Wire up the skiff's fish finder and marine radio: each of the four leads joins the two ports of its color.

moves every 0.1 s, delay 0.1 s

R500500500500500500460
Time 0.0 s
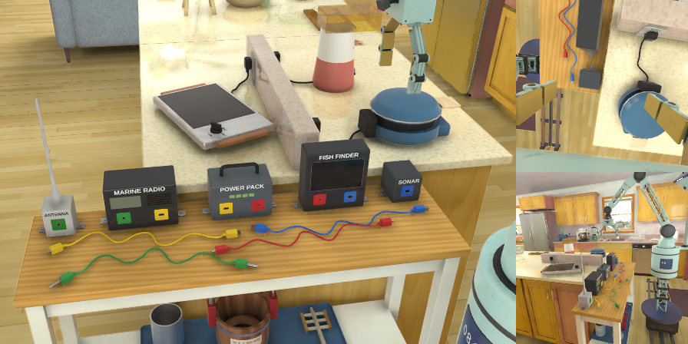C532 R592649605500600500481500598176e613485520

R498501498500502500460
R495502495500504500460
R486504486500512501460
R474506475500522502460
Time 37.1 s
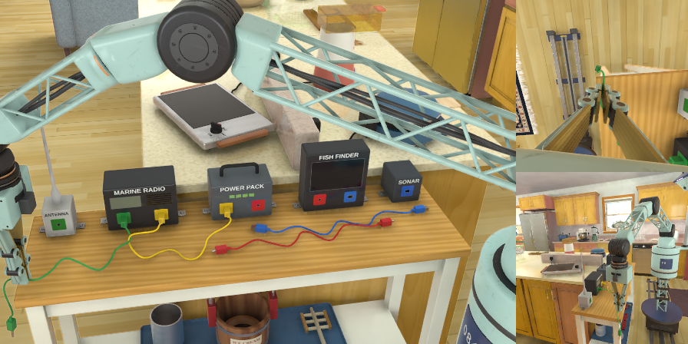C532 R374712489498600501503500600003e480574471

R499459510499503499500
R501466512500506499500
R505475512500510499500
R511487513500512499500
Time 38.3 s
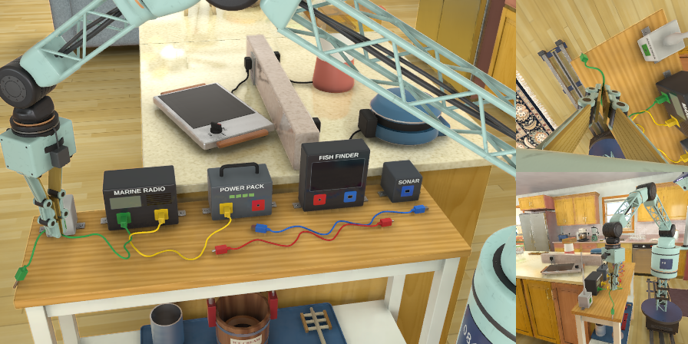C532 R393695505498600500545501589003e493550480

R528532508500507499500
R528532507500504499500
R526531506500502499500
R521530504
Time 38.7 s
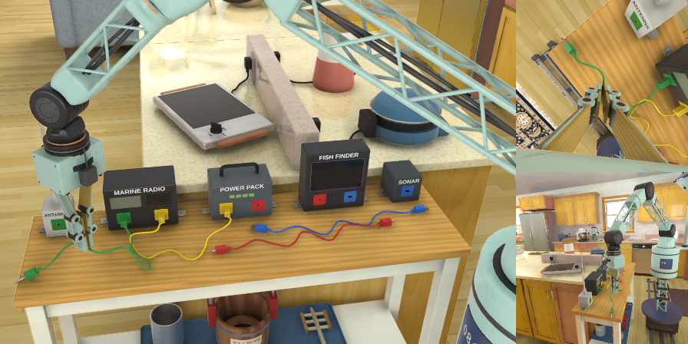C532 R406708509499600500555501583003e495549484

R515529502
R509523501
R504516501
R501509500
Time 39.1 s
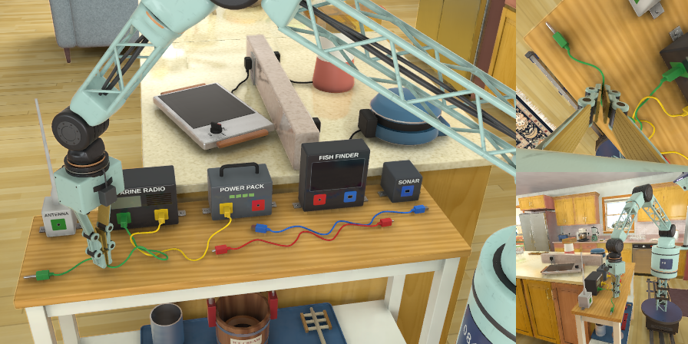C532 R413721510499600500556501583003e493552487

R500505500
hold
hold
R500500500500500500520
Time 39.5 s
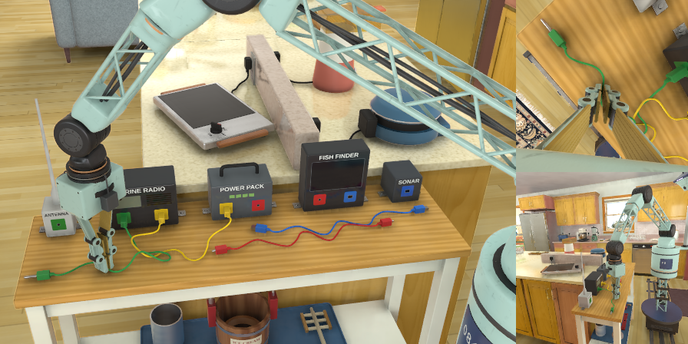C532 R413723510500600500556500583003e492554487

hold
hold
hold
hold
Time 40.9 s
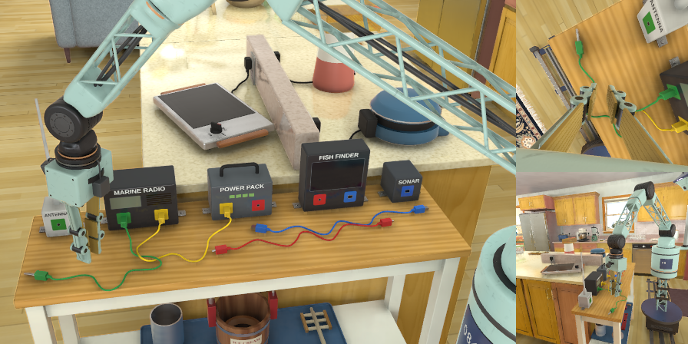C532 R404712508492600503534500594024e495548483

R461496491501471511500
R465501491500474511500
R474506494499481509500
R486508497499489506500
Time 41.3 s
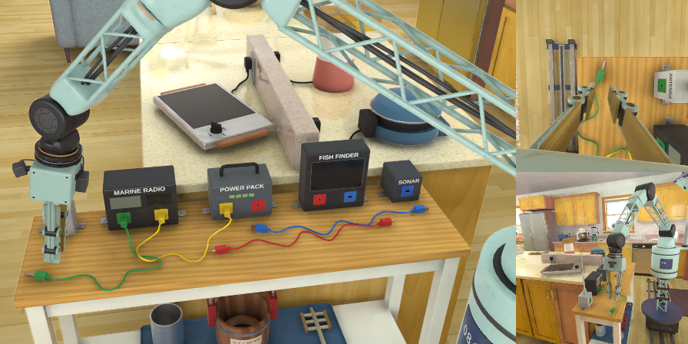C532 R387709504479598499492499600030e493551482

R494507499
R498505500499499502500
hold
R501501501
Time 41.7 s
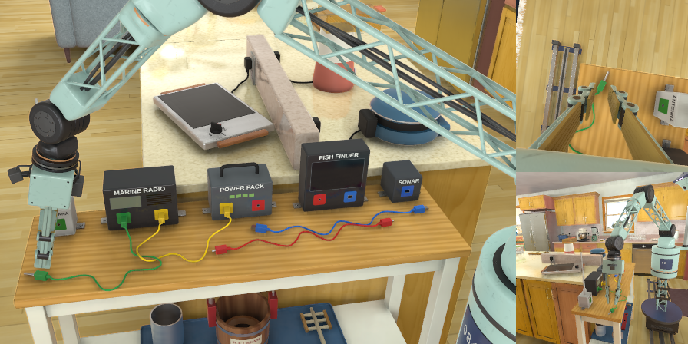C532 R383712503475597496482500598030e492554483

hold
hold
R500500499500501500500
R499500498500506500500
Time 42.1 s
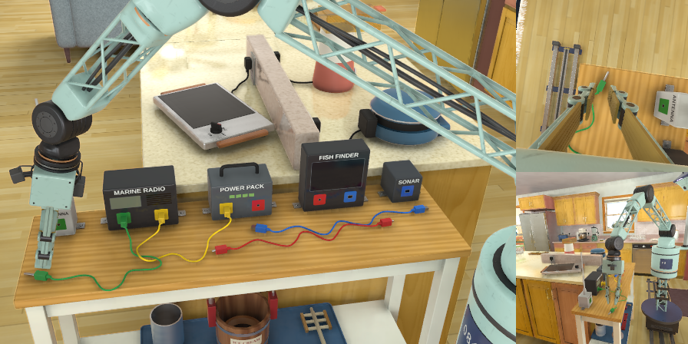C532 R383713503474596495482500598030e492554484

R499501497500513499500
R498505496500519499500
R497511496500522500500
R498519497500517500500
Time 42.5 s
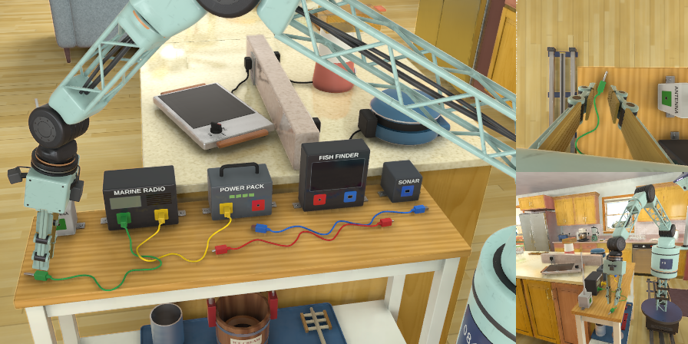C532 R383713502474597499499501600030e491554481

R499523498501509500500
R499519500
R500511499500501500470
R501504500500500500500
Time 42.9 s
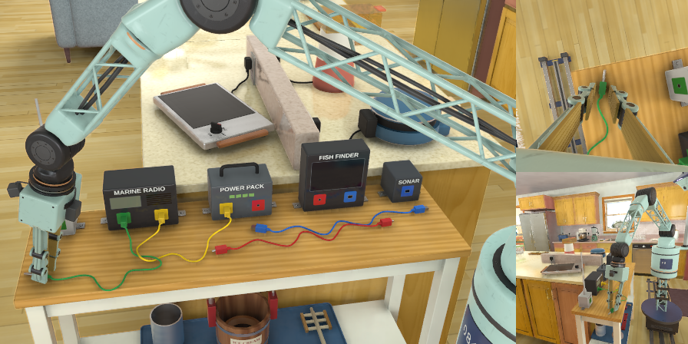C532 R382722501475597504516500599030e488560479

R500501500
hold
hold
hold
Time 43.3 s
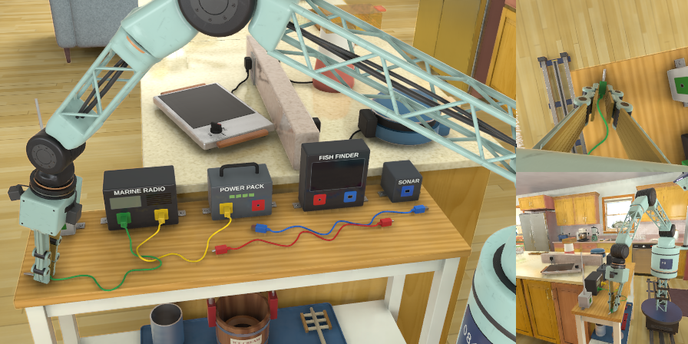C532 R382723501475597504516500599014e487560479

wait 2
R500497500
R500492500500501500500
R500485502500504500500
R500481505500508500500
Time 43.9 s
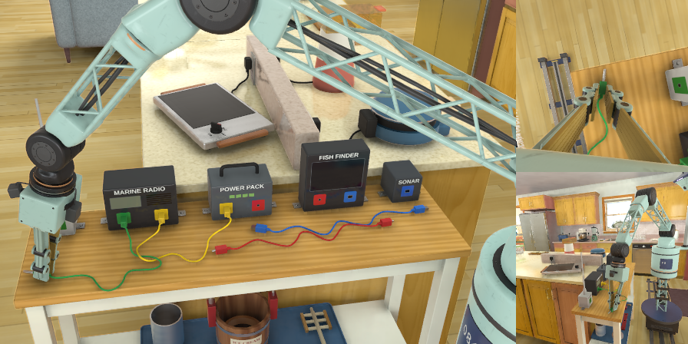C532 R382721502474597504518500598014e488559479

R500484509500516499500
R500489513500523499500
R499495515501527500500
R499498515501529500500
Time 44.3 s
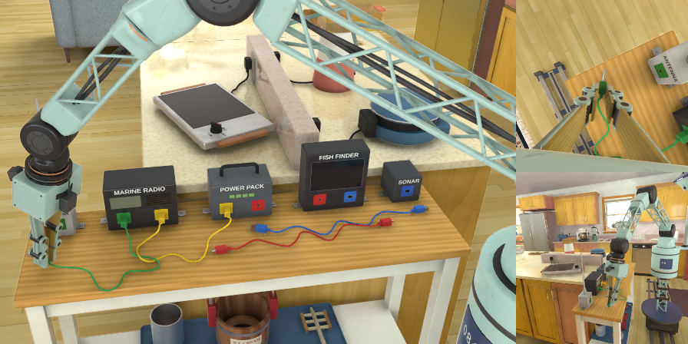C532 R382715506477597510544501590014e489556478

R500499515501530500500
R500500517501531500500
R499500518501532500500
R499502519501533499500
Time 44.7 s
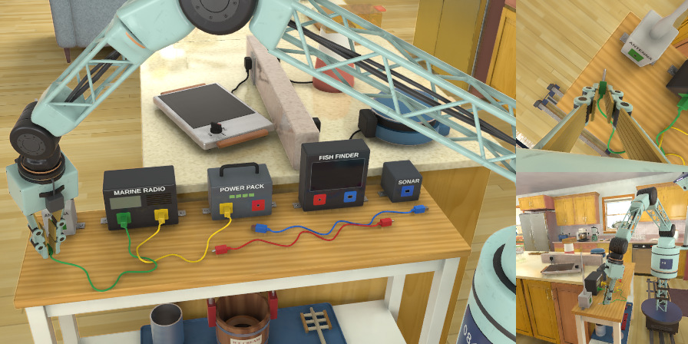C532 R382714513484597519579501561014e487559477

R499502521502531499500
R499503520502526500500
R499504516501517501500
R499503511501509501500
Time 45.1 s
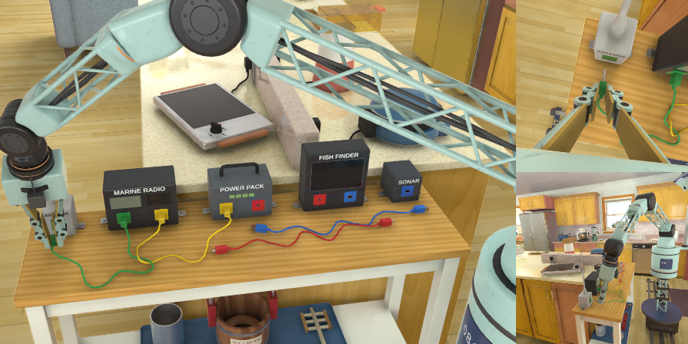C532 R382715522495597524597500522014e484568479

R499502506
R499501503
hold
hold
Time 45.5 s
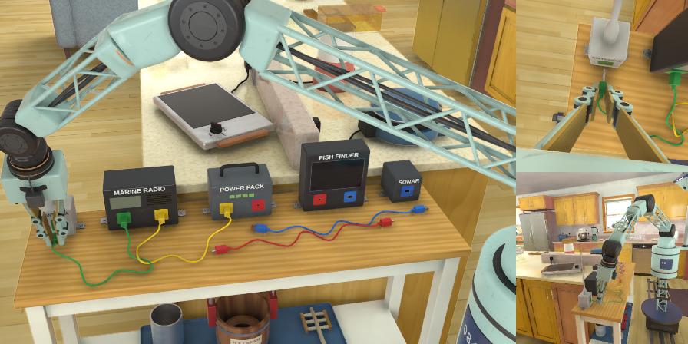C532 R382716524495597525598500518014e483571480

R500500501
R499500502
R498499506499500500500
R498499509
R498500510
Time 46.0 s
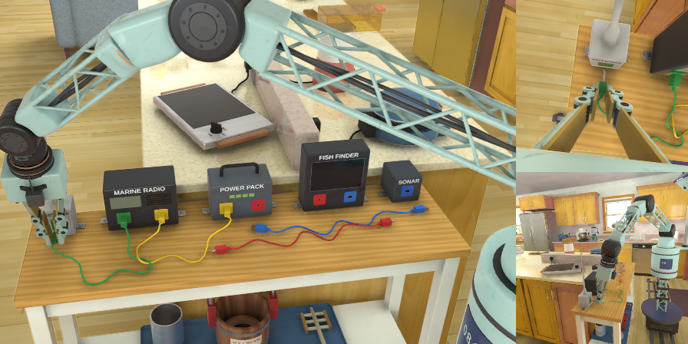C532 R381716525495597525598500518014e483571481

R498501510
R498501510
R498500510
R498500511
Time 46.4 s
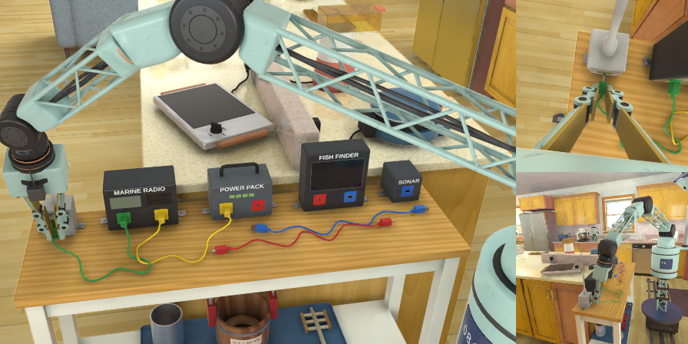C532 R381716530495597524598500518014e483573484

R497500513
R497500513
R496500514
R496500516
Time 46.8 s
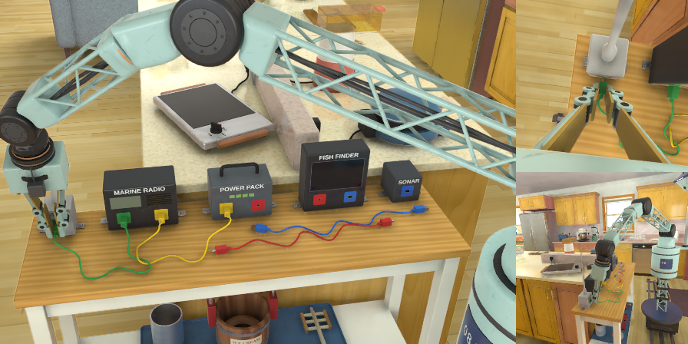C532 R380716532496597523598500518014e483575486

R496500517
hold
hold
R496500513
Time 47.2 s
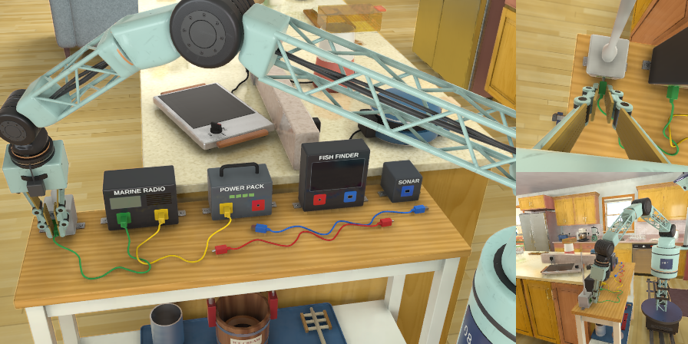C532 R380715532497597522598499518014e483576486

R497500510
R498500508
R499500507
R499500507
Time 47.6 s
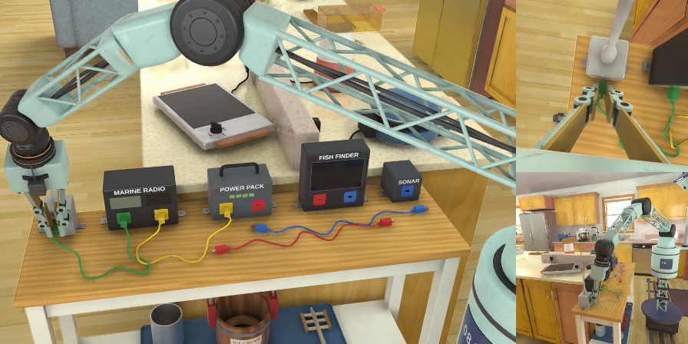C532 R380716532495597523598501518014e483575486

hold
hold
R499500508
R499500509
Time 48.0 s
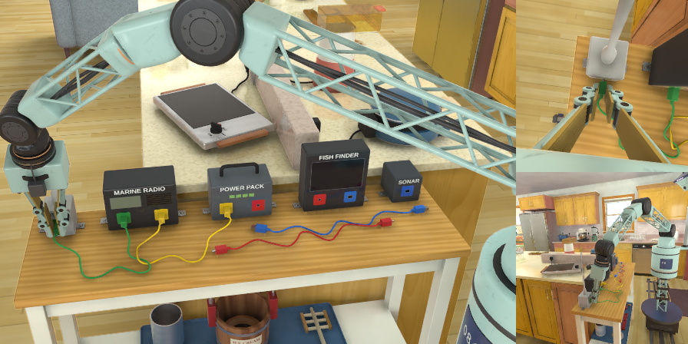C532 R380716533496597523598500518014e483575486

R498500512
R497500515
R497500517
R496500517
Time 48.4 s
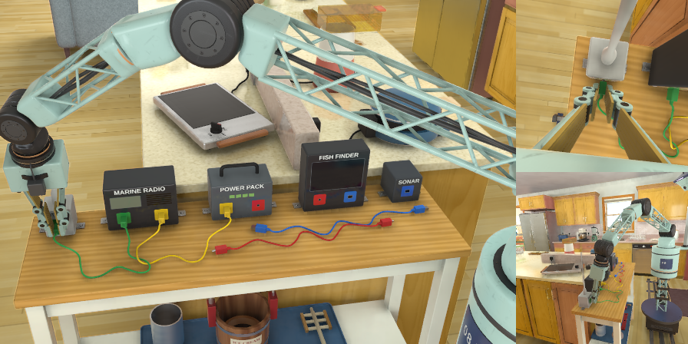C532 R380716533496597523598500518014e483576487

hold
hold
R498500507
R499500503
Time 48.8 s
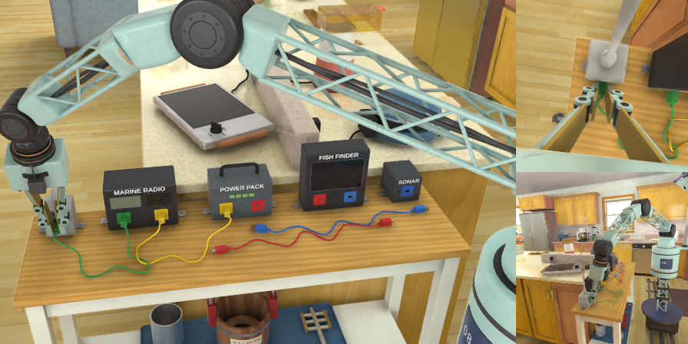C532 R380716534496597522598500518014e483577487

R500500503
hold
R500499505
hold
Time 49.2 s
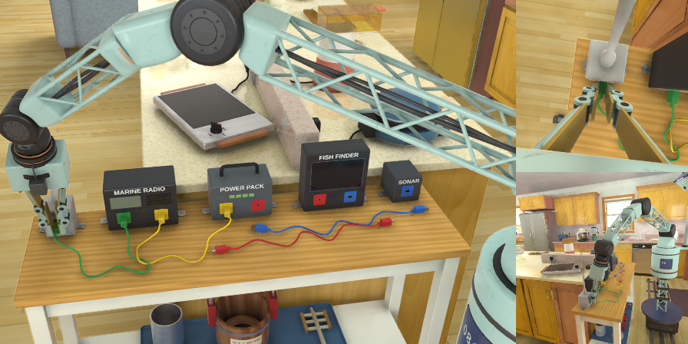C532 R380716534495597523598501518014e483575487

hold
R500499502
R500499501501500500514
R500499500
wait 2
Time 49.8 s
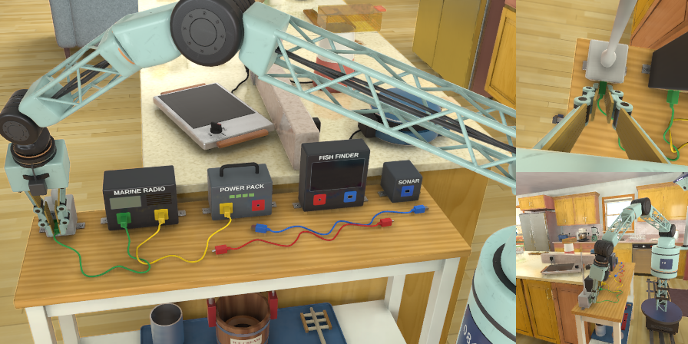C532 R380716534495597524598500518014e483575487

hold
hold
hold
R501497499
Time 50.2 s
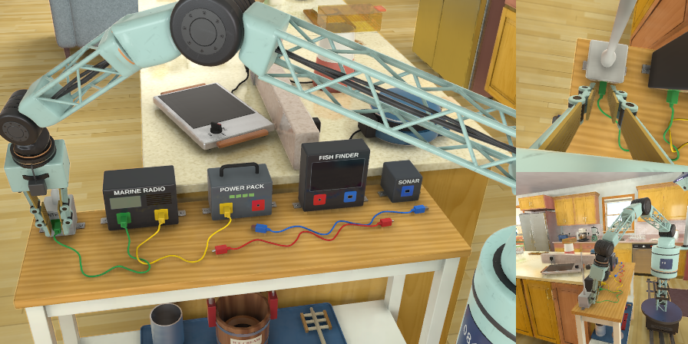C532 R380716534495597524598500518028e483575486

R501493497
R502485494500502500500
R505480490500506499500
R511480486500515499500
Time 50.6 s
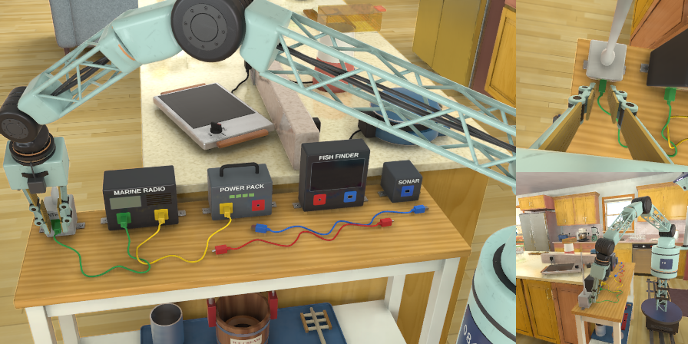C532 R380712533495597524599501517028e484572485

R515485483500524499497
R519491482500531499500
R520497484500535499500
R518500487500531499500
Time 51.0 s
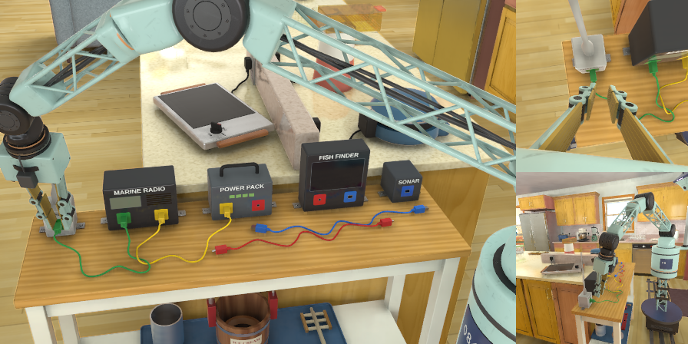C532 R386705526503597525599501484025e485567481

R514501490500525498500
R509500493500516498500
R505501496499508498500
hold
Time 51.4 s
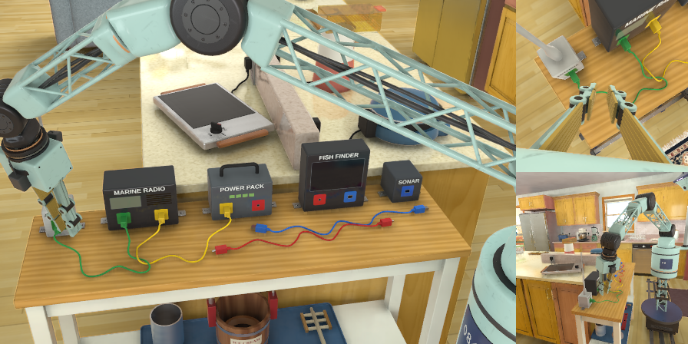C532 R392705521512597522586501449025e484568479

hold
R500500500500500500500
hold
R500500500
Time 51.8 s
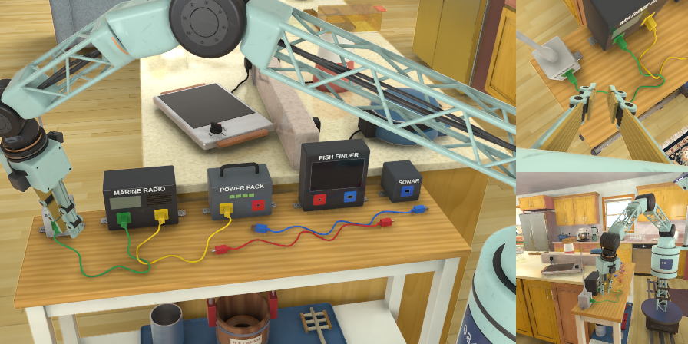C532 R393705521514597521585500447025e484569479

hold
B496500500
B490500500
B482500500
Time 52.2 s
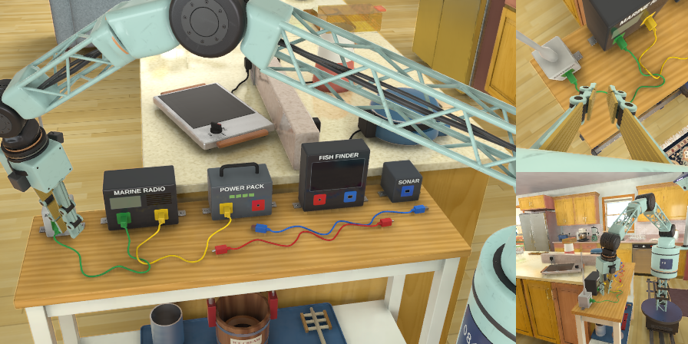C532 R393705521514597521585500447025e484569479

B475500500
B468501500
B462501500
B457500500
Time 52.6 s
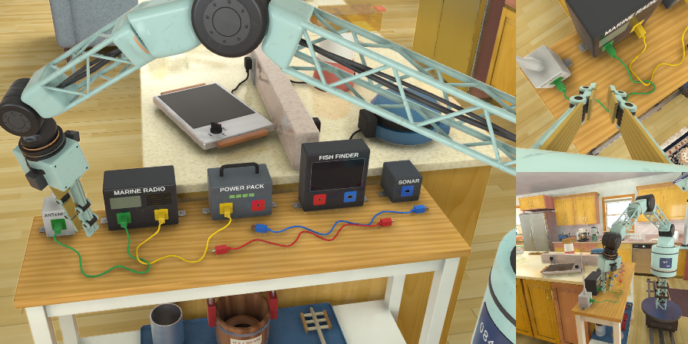C532 R403705522514597521585499447025e494569481

B451500499
B446501499
B442501500
B439500500
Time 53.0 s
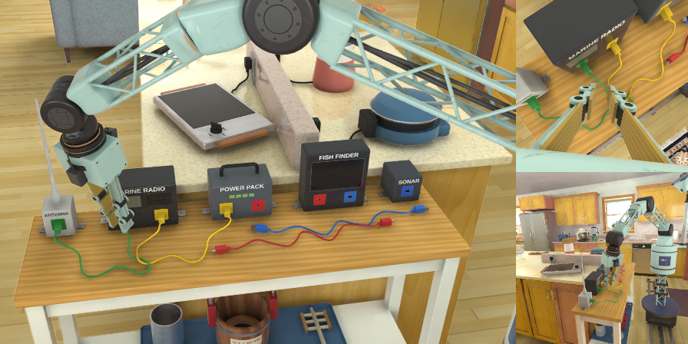C532 R424705527514597521585499447025e515569485

B436500500
B434501500
B433501500
B433500500
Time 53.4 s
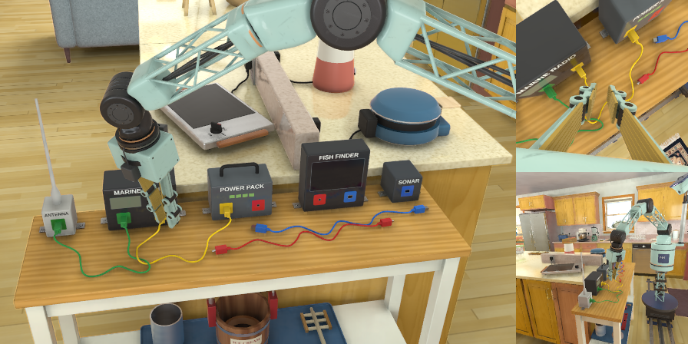C532 R451705532514597521585500447025e542569490

B433500499
B434501499
B435501500
B438500500
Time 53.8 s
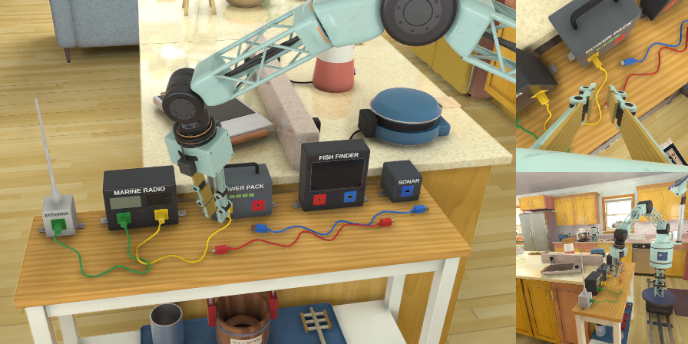C532 R480705537514597521585500447025e571569496

B442500500
B447501500
B452500500
B457500500
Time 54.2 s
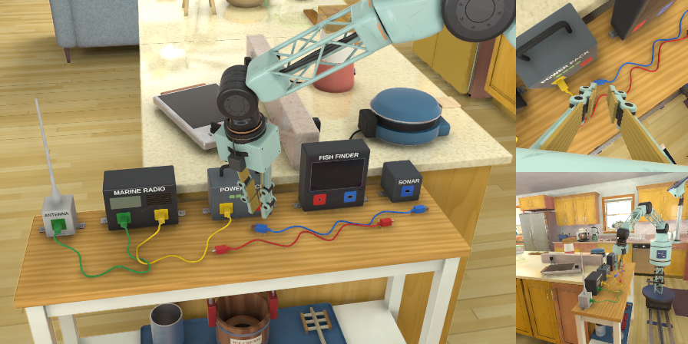C532 R505705542513597521585500447025e596569500

B462501500
B469500500
B476500500
B483500499
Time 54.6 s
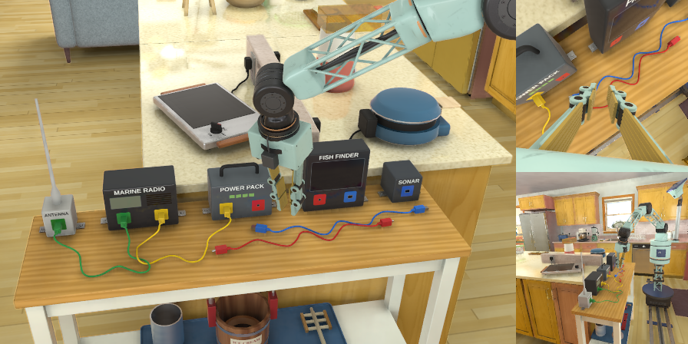C532 R522705545513597521585500447025e613568503

B490500500
hold
hold
hold
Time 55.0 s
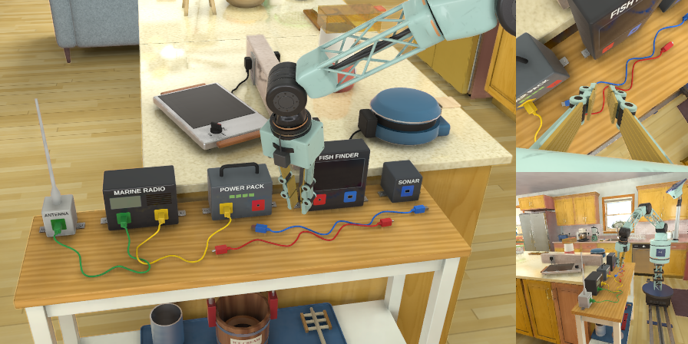C532 R527705546513597521585500447025e618569504

hold
hold
R504500501500501500500
R510500503500503500500
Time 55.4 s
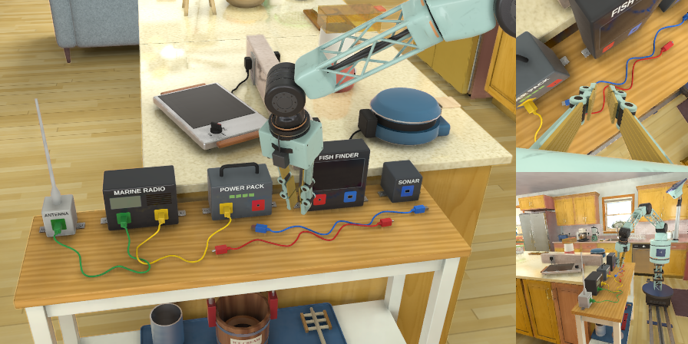C532 R527705546514597521585500447025e617569504

R524500508500506500500
R537501513500509500500
R549500516500512500500
R554500517499515499500
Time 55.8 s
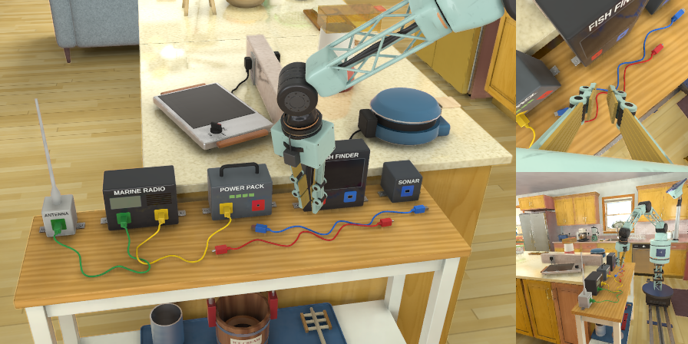C532 R536706549515597521580501440025e621561507

R557500518499516499500
R557500519499515499500
R557500518500515498500
R556501518500515498500
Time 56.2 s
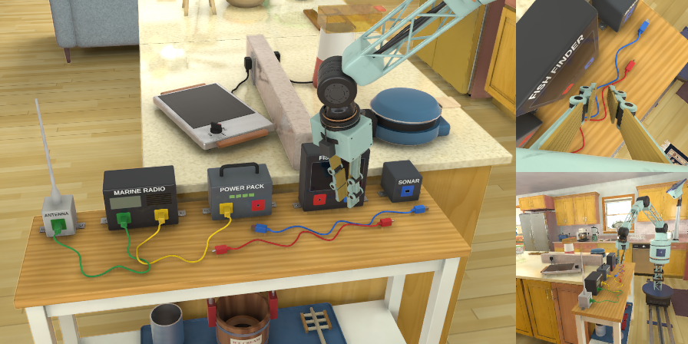C532 R561706556517597517565502424025e631547514

R556501518499515498500
R556500519499515498500
R555502519499515497500
R552504517500514497500
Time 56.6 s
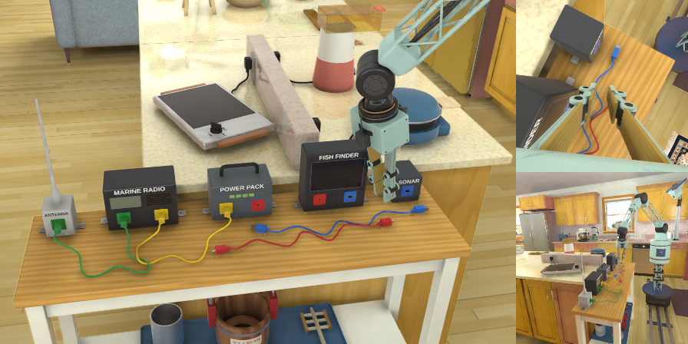C532 R586706563520597512547501412025e641537522

R544507514500512498500
R533509511500509498500
R519511507500505498500
R508511503500502498500
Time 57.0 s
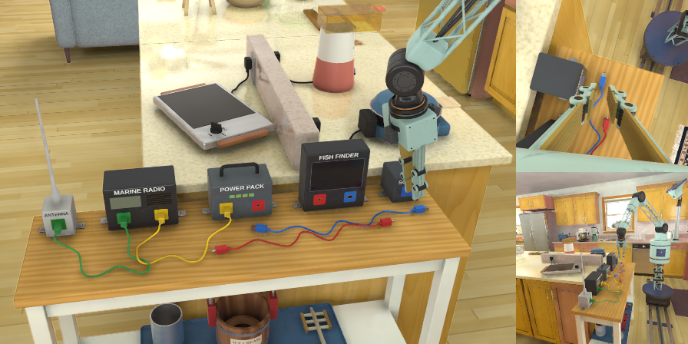C532 R605709569523597508530501405025e648532530

R503506501500501498500
R500503501
R500501500
hold
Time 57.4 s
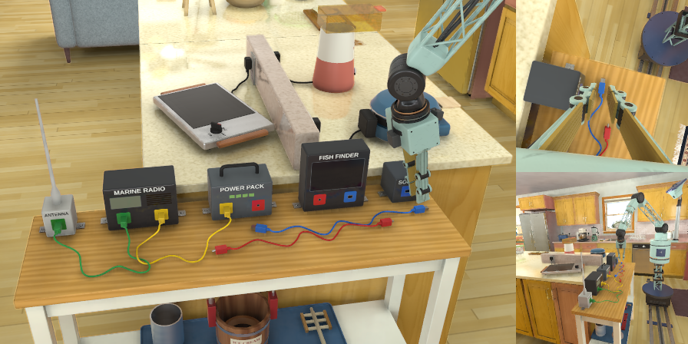C532 R607712570525597507528500404025e647535532

hold
hold
R500507500
R500514501500501500500
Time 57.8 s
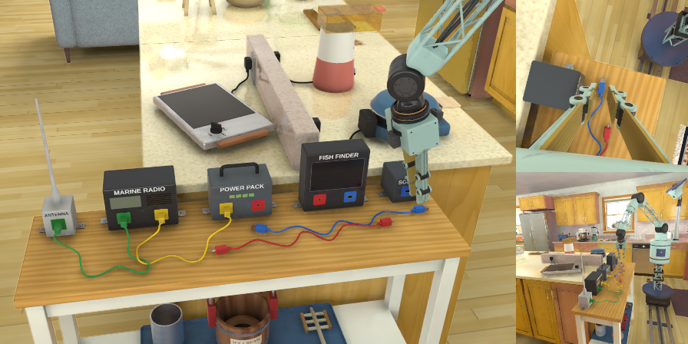C532 R607713570525597507528500404025e647535532

R499521501
R500523500
R500517500
R500509500500500501475
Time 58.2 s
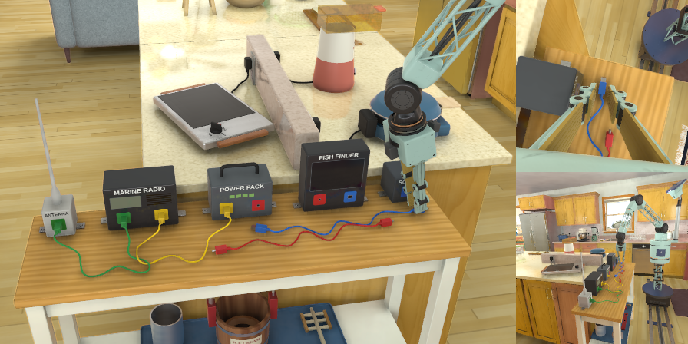C532 R607721570526596507527500404025e644541534

R500503500
hold
hold
R500499500
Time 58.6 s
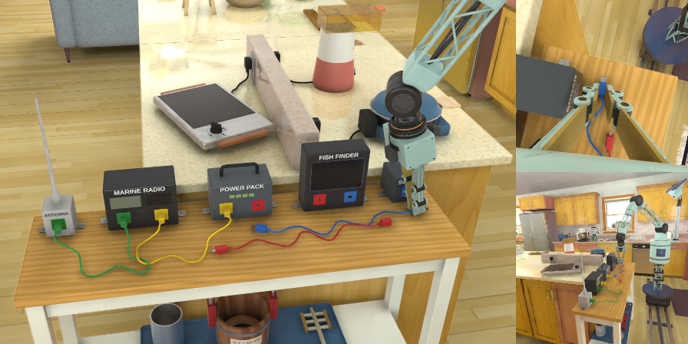C532 R607723570525597507527500404014e643542534

R500497500
R500493499
R501486496500497500500
R501481493500492500500
